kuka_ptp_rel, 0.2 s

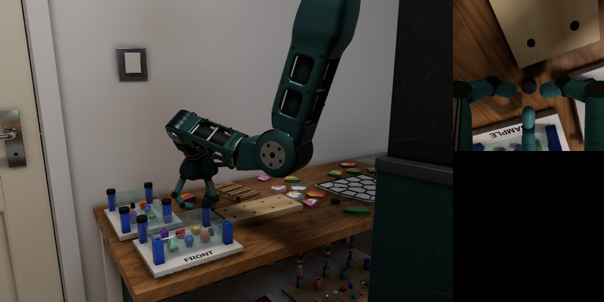R joints -15 10 94 -38 -91 -110, 457 32 26, 0 0 -100, -50 87 0, 34, tips 0 -25 136, 22 12 136, -22 12 136. Torso joints 707. Base. Camera -283 516 381, 77 -60 -22, -62 -78 -3

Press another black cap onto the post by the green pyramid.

PTP_REL {A1 -0.16, A2 -0.40, A3 -2.38, A4 -0.19, A5 2.21, A6 1.98}
GRIP(33.4)
